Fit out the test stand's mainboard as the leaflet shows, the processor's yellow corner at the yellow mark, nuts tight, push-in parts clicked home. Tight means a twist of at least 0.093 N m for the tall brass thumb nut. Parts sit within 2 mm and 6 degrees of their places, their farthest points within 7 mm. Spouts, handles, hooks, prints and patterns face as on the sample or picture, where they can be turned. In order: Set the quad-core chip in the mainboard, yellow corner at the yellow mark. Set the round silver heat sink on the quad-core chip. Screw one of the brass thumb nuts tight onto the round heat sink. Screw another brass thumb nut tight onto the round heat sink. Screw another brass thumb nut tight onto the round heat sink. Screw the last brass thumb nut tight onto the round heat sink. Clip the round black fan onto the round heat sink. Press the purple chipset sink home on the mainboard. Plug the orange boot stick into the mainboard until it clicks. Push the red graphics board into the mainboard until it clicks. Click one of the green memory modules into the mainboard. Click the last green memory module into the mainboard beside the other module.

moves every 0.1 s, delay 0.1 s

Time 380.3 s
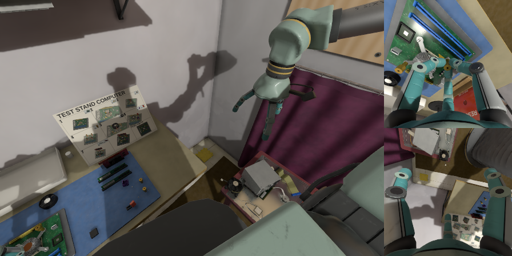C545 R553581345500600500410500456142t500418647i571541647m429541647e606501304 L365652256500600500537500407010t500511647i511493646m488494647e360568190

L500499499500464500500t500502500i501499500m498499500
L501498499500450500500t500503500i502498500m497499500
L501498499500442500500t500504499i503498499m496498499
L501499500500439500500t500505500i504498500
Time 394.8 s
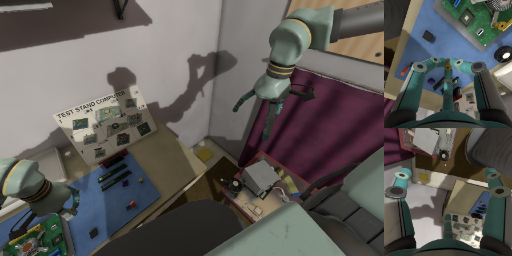C545 R553581345500600500410500456142t500418647i571541647m429541647e606501303 L394639290501600500408501460010t500513645i511494645m488494645e365587229

L442501469500435501500
L442501469500435501500
L442501468500435500500
L442502468500435500500
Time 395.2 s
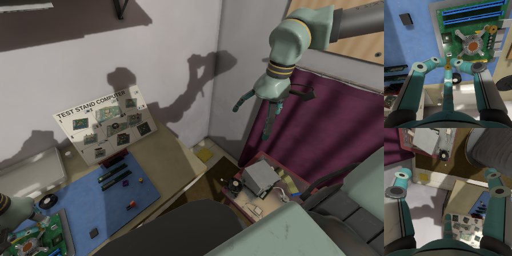C545 R553581345500600500410500456142t500418647i571541647m429541647e606501303 L374639280500600500463500407010t500513645i511494645m488494645e362585212

L444505470500437500500
L455513476500445501500
L468520482500456501500e506513488
L483523490500473501500i490503495m512505494
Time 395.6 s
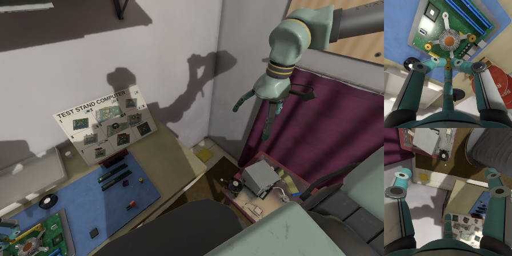C545 R553581345500600500410500456142t500418647i571541647m429541647e606501304 L356642271500600500533500406010t500513645i511494645m488494645e363584201

L493521495
L499514498
hold
hold
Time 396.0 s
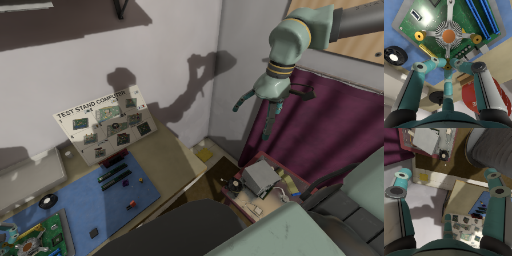C545 R553581345500600500410500456142t500418647i571541647m429541647e606501303 L353648269500600500549500413010t500513645i511494645m488494645e365589199

L501501499500500500500
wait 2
L501501500
L501501501
L501502501
L501504500
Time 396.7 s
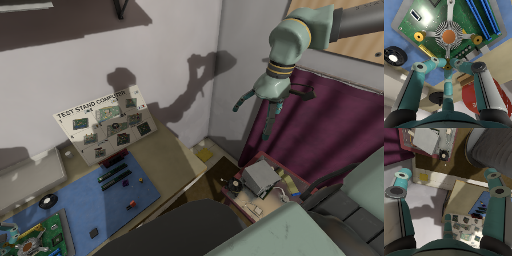C545 R553581345500600500410500456142t500418647i571541647m429541647e606501303 L353648269500600500549500413010t500513645i511494645m488494645e365589200

L501507499
L501508499
L501508499
L501508499
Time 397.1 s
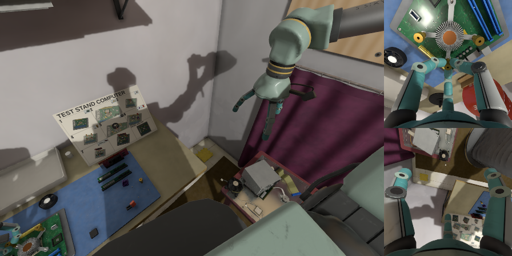C545 R553581345500600500410500456142t500418647i571541647m429541647e606501303 L353650269500600500549500413010t500513645i511494645m488494645e365590200

L500506499
L501501499
L500500499
hold
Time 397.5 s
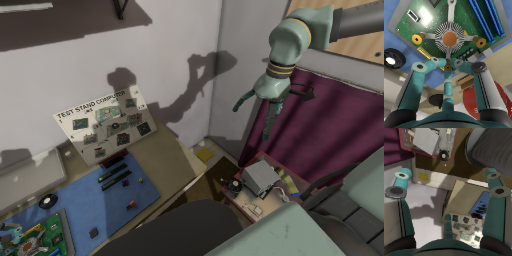C545 R553581345500600500410500456142t500418647i571541647m429541647e606501304 L353651269500600500549500413009t500512645i511494645m488494645e365591200

hold
hold
hold
L500501499500502500500
L500501499500513500500t500492496i488505494m513506493
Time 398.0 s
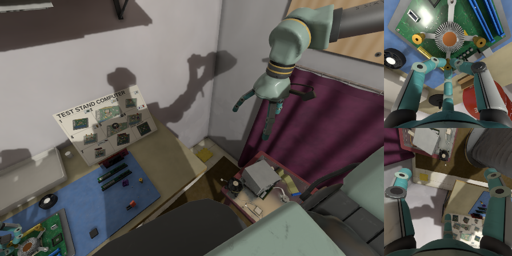C545 R553581345500600500410500456142t500418647i571541647m429541647e606501304 L353651269500600500549500413010t500512645i511494646m488494645e365591200

L500501499500528500500m514506492
L500501499500546500500
L500501499500559500500i487506493
L500501499500566500500
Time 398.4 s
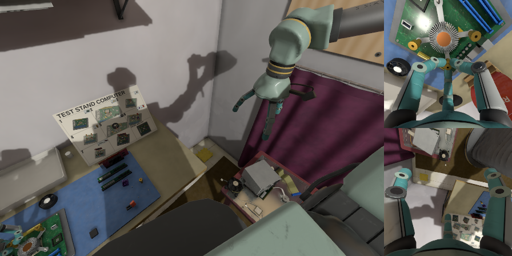C545 R553581345500600500410500456142t500418647i571541647m429541647e606501304 L353651269500600500523500403009t500512645i511494646m488494645e365589200

L500501499500569500500
L500501499500570500500
L500501499500571500500
L500501499500571500500
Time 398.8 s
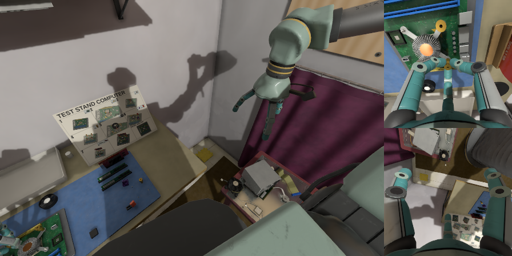C545 R553581345500600500410500456142t500418647i571541647m429541647e606501304 L353651269500600500446500416009t500512645i511494646m488494645e363584200

L500501499500571500500
L500501499500570500500
L500501500500570500500
L500501500500570500500
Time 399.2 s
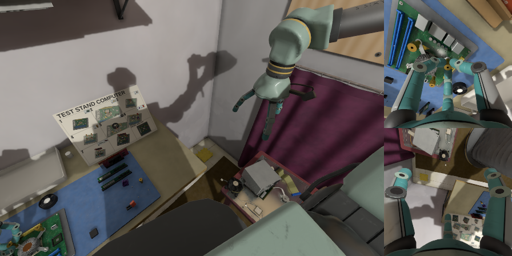C545 R553581345500600500410500456142t500418647i571541647m429541647e606501304 L353651269500600500404500474009t500512645i511494646m488494645e361580200

L500501500500571500500
L500501499500571500500
L500501499500571500500
L501501499500570500500
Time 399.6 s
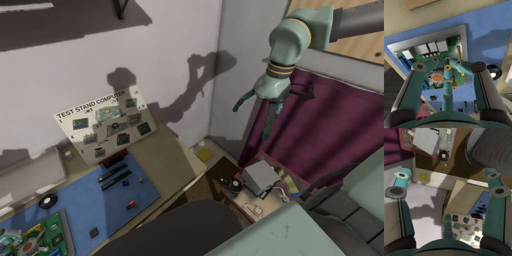C545 R553581345500600500410500456142t500418647i571541647m429541647e606501304 L353651269500600500416500554009t500512645i511494646m488494645e360577201

L501501500500570500500
L501501499500570500500
L501501499500571500500
L501501499500571500500
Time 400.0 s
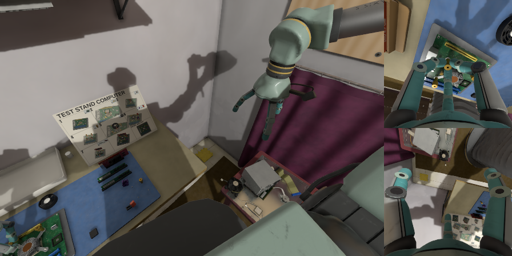C545 R553581345500600500410500456142t500418647i571541647m429541647e606501303 L353651270500600500494500600009t500512645i511494645m488494645e360574202

L501501499500571500500
L501501499500570500500
L501501499500570500500
L501501499500570500500
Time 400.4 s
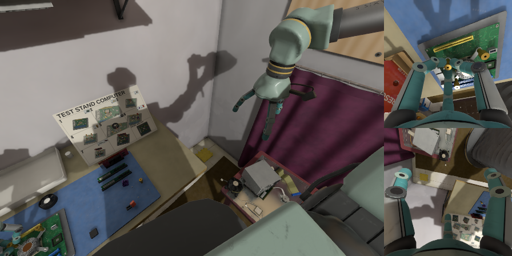C545 R553581345500600500410500456142t500418647i571541647m429541647e606501303 L353651270500600500570500571009t500512645i511494645m488494645e359572202

L500501499500571500500i487505493
L500501498500571500500
L500501498500571500500
L500501498500570500500
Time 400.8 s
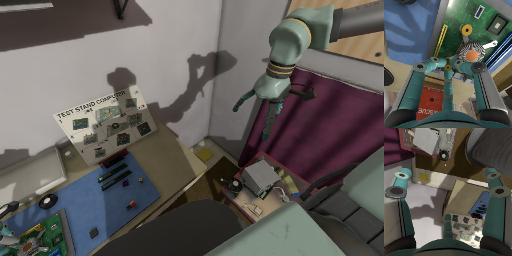C545 R553581345500600500410500456142t500418647i571541647m429541647e606501303 L353651270500600500600500496009t500512645i511494645m488494645e359570203

L500501499500567500500
L500501499500547500500
L500501499500525500500
hold
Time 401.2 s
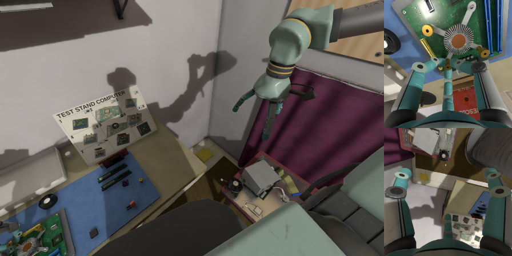C545 R553581345500600500410500456142t500418647i571541647m429541647e606501303 L353651269500600500569500428009t500512645i511494645m488494645e358569203

hold
hold
L500501499500497500500t500494497i490503495m510505495
L500501499500492500500t500498499i497501498m504502498
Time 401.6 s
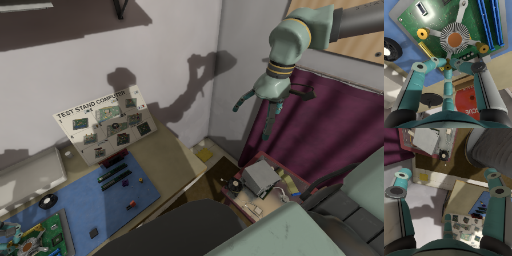C545 R553581345500600500410500456142t500418647i571541647m429541647e606501303 L353651269500600500563500423009t500512645i511494646m488494645e358569203

L500500499500479500500t500501500i501500500m499500500
L500500499500464500500t500502500i501499500m498499500
L500499499500447500500t500503500i502498500m497499500
L501499499500436500500i501498500
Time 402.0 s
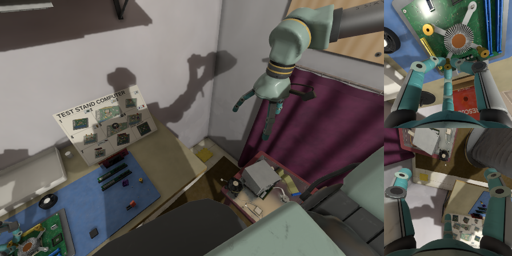C545 R553581345500600500410500456142t500418647i571541647m429541647e606501303 L353651269500600500578500438013t500514645i513494646m487493646e358569203

L501499499500430500500t500501500m499500500
L501499500500428500500i501499500m500499500
L501500500500427500500t500502500i502499500m499499500
L500500500500427500500t500502501m498499501
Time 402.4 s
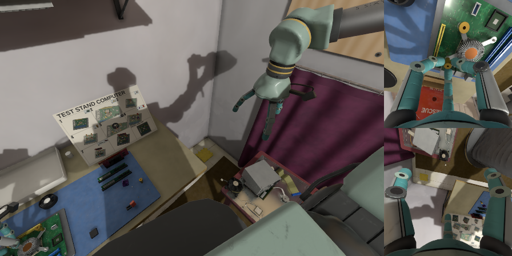C545 R553581345500600500410500456142t500418647i571541647m429541647e606501303 L353651269500600500599500511017t500516645i514492646m485492645e359571202

L500501500500427500500t500502501i502499501m498499501
L500501499500427500500t500502501
L501501499500427500500
L500500499500427500500
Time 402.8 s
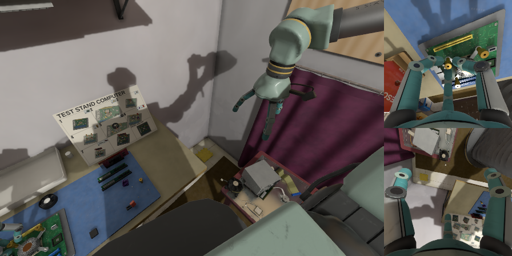C545 R553581345500600500410500456142t500418647i571541647m429541647e606501303 L353651270500600500556500583021t500518646i516491647m484491646e359573202

L501501499500427500500
L500501500500427500500
L500501500500427500500
L500500499500427500500
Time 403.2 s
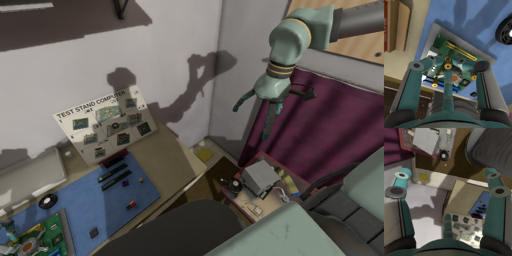C545 R553581345500600500410500456142t500418647i571541647m429541647e606501303 L353650269501600500483500599022t500519646i517491647m484491646e360575201

L501500499500427500500
L501500498500427500500
L501501499500427500500
L500501498499427500500
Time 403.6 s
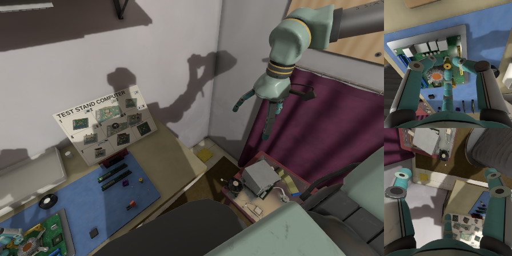C545 R553581345500600500410500456142t500418647i571541647m429541647e606501303 L353650270500600501409500541022t500519646i517491647m484491646e361578201

L500501499499427500500
L501501499500426500500
L501501499500427500500
L501501499500427500500
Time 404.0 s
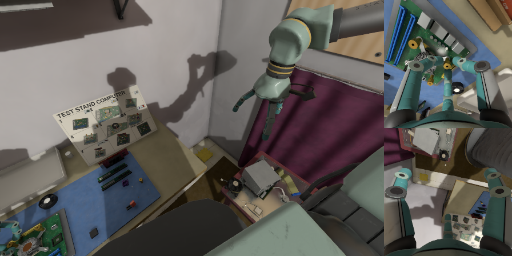C545 R553581345500600500410500456142t500418647i571541647m429541647e606501303 L352650269500600500410500457022t500519646i517491647m484491646e362581200

L501501499500427500500
L501502499500427500500
L501503499500427500500
L501503499500431500500
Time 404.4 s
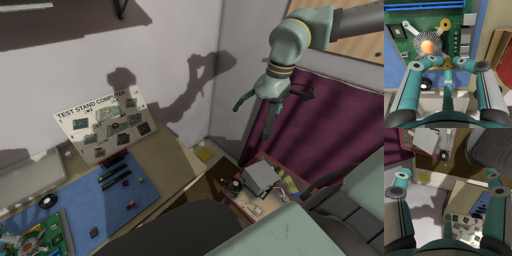C545 R553581345500600500410500456142t500418647i571541647m429541647e606501303 L353651269500600500474500403022t500519646i517491647m484491646e364586200

L501503499500451500500
L501502499500474500500
hold
hold
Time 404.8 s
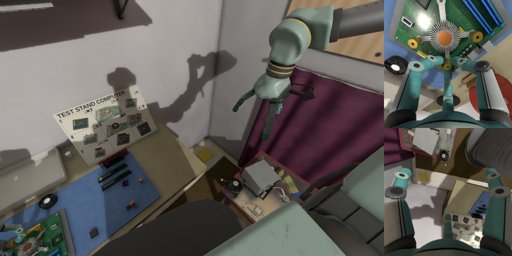C545 R553581345500600500410500456142t500418647i571541647m429541647e606501303 L353651269500600500537500407022t500519646i517491647m484491646e365590200

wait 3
L501500499
L502500499
hold
hold
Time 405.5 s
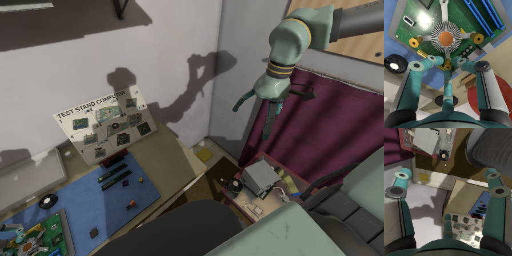C545 R553581345500600500410500456142t500418647i571541647m429541647e606501303 L353651269500600500538500408022t500519646i517491647m484491646e365590200

hold
L500501499500501500500t500496500i496502500m503502500
L500501499500502500500i495502500m504502500
L500501500500504500500t500495500i495503500m504502500
L501500500500509500500t500495500i495503499m504502500
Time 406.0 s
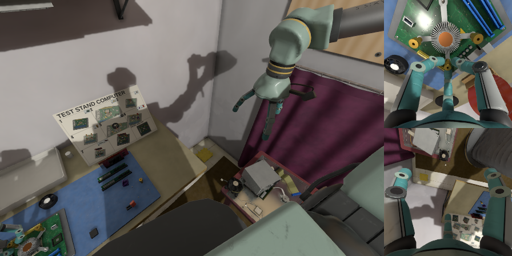C545 R553581345500600500410500456142t500418647i571541647m429541647e606501303 L353651269500600500537500407015t500516646i513492647m486492647e365590200

L501500499500523500500t500495500i497502499m500499500
L501501499500538500500t500499500m502501499
L500501499500554500500t500496497i492505496m509504496
L500501499500564500500t500492495i487508493m514507493
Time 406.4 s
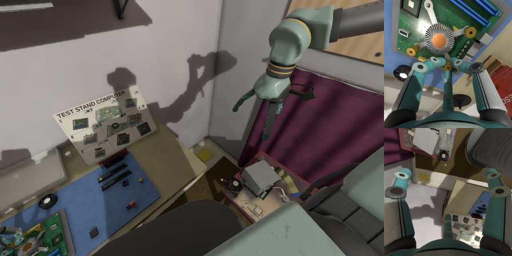C545 R553581345500600500410500456142t500418647i571541647m429541647e606501304 L353651269500600500508500400012t500513647i511493647m486493647e365588200

L500500499501570500500i489507493m513506493
L500500499501572500500t500491495i488508492m513506492
L500500500501573500500t500490495i487508492m515507492
L500500500500573500500i486509491m515507491
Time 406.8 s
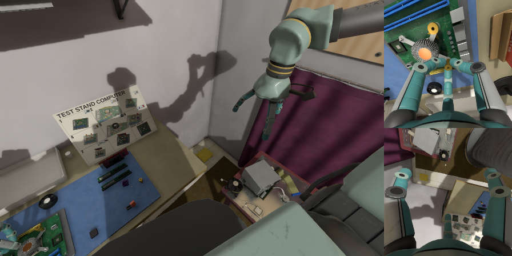C545 R553581345500600500410500456142t500418647i571541647m429541647e606501303 L353652269500600500432500426009t500513646i510494646m488494646e363584200

L500500500500573501500t500489495
L500500500500572501500
L500500501501573500500
L501500501500573500500
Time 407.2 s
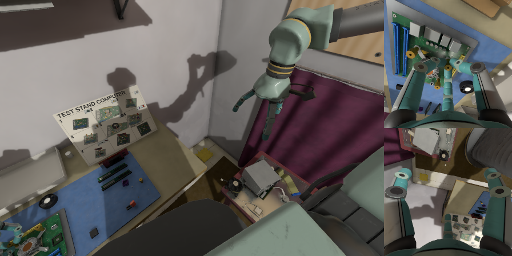C545 R553581345500600500410500456142t500418647i571541647m429541647e606501304 L353652269500600500400500504009t500512646i511494646m488494646e361580201

L501500501500573500500
L501500501500573500500
L502500500500573500500
L502500500500573500500
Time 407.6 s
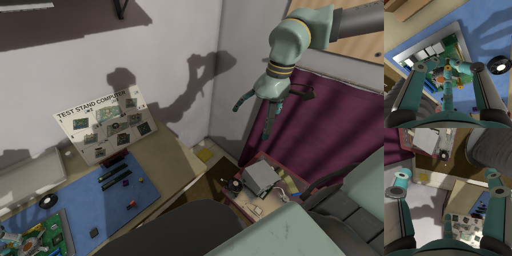C545 R553581345500600500410500456142t500418647i571541647m429541647e606501304 L353652270500600500438500578009t500512646i511494646m489493646e361577202

L502500500501573500500
L502500500500572499500i485508491m514509492
L502500500500572500500
L503500499500573500500
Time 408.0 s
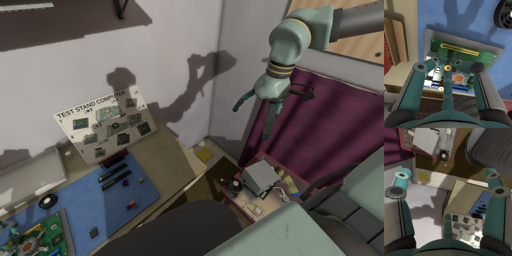C545 R553581345500600500410500456142t500418647i571541647m429541647e606501304 L353652270500600500519500598009t500512646i511494646m488493646e360574202

L503500499500573500500
L503500499500573500500
L502500499500573500500
L502500498500573500500
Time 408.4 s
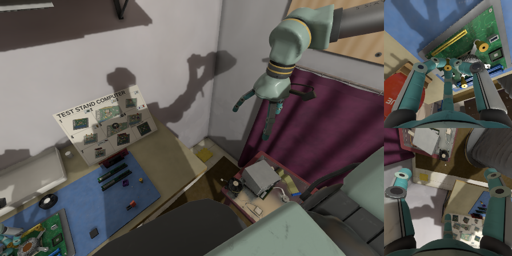C545 R553581345500600500410500456142t500418647i571541647m429541647e607501303 L353652270500600500587500549009t500512646i510493646m488493646e359572202

L502500498500573500500
L501500498500573500500
L501500498500573500500
L501500498500568500500
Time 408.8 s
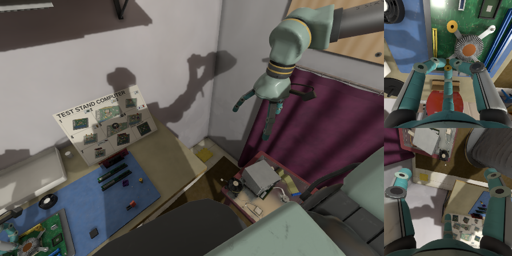C545 R553581345500600500410500456142t500418647i571541647m429541647e606501303 L353652269500600500594500465009t500512646i510493646m488494646e359570203

L501500498500548500500
L500500499500526500500m516508491
hold
hold
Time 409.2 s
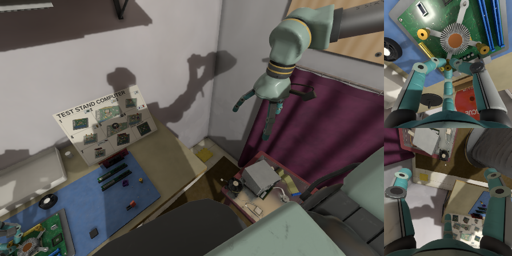C545 R553581345500600500410500456142t500418647i571541647m429541647e606501303 L353652269500600500563500422009t500512646i510493646m488493646e359569203

L501500499
hold
L501500499500498500500t500495497i493505496m508504496
L501500499500495500500t500501500i500500501m501500500
L501499499500486500500t500501500i501499500m499499500
